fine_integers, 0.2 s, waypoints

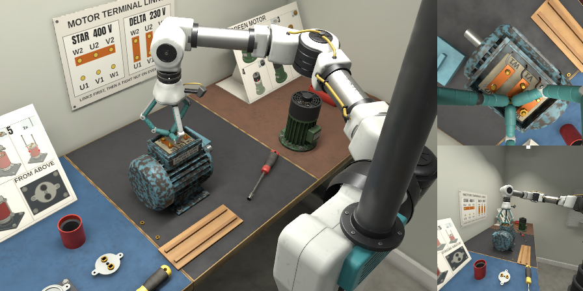R 601 -99 187, 0 0 -100, -25 97 0, 4, tips 0 -9 166, 7 5 167, -7 4 167. Base. Camera -134 443 947, 54 -54 -65, -67 -74 5
60052,-9895,18662,-3994,31139,18,402,0,-851,16624,703,528,16748,-663,434,16722,0,0,0

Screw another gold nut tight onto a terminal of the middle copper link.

60134,-9901,18688,-13449,28386,-20,831,0,-1029,16641,850,483,16738,-871,654,16728,1,2,1
